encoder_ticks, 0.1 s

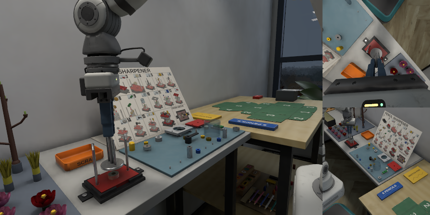R joints -25 19 106 0 55 -16, 507 206 126, 0 1 -100, -64 77 0, 7. Torso joints 390. Camera 184 458 245, 57 -80 -19, -82 -58 -5
1768,2260,3250,2052,2678,1870,7,390

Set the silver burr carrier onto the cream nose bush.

1768,2261,3251,2052,2676,1871,0,390
